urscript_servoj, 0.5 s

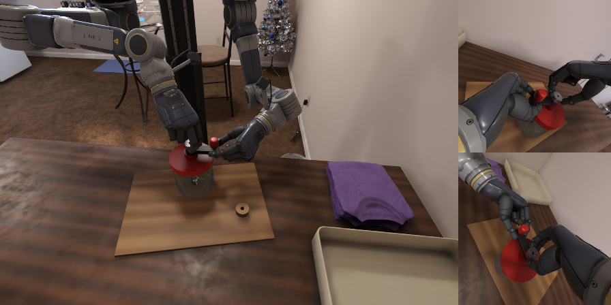R joints 36 100 -94 96 73 -58 47, 545 -78 174, 0 0 -100, 93 36 0, 22, tips 15 28 124, 24 65 125, 6 64 124, -10 43 56, -22 42 51. L joints 8 37 -14 73 71 -72 13, 565 -19 152, -30 -86 -41, -95 32 0, 6, tips 15 -32 123, 15 -62 125, 6 -45 63, -10 -43 56, -22 -42 51. Torso joints 596. Base. Camera 1004 -111 556, -70 21 -68, 29 96 0
servoj([0.6277, 1.7488, -1.6343, 1.6806, 1.2762, -1.0095, 0.8279]) # right
rq_move(197) # right
set_thumb([0.015, 0.028, 0.124]) # right
set_index([0.024, 0.065, 0.125]) # right
set_middle([0.006, 0.064, 0.124]) # right
set_ring([-0.010, 0.043, 0.056]) # right
set_little([-0.022, 0.042, 0.051]) # right
servoj([0.1371, 0.6494, -0.2497, 1.2787, 1.2404, -1.2634, 0.2313]) # left
rq_move(238) # left
set_thumb([0.015, -0.032, 0.123]) # left
set_index([0.015, -0.062, 0.125]) # left
set_middle([0.006, -0.045, 0.063]) # left
set_ring([-0.010, -0.043, 0.056]) # left
set_little([-0.022, -0.042, 0.051]) # left
set_torso([0.596])
set_base([0.000, 0.000, 0.0000])

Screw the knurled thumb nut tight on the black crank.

servoj([0.2709, 1.7846, -1.7061, 1.5077, 1.1752, -1.6473, 1.8661]) # right
rq_move(237) # right
set_thumb([0.018, 0.052, 0.116]) # right
set_index([0.023, 0.055, 0.122]) # right
set_middle([0.006, 0.057, 0.121]) # right
servoj([0.1373, 0.6502, -0.2497, 1.2793, 1.2417, -1.2657, 0.2306]) # left
rq_move(255) # left
set_thumb([0.020, -0.069, 0.105]) # left
set_index([0.024, -0.022, 0.101]) # left
set_ring([-0.011, -0.043, 0.056]) # left
set_base([0.000, 0.000, 0.0001])
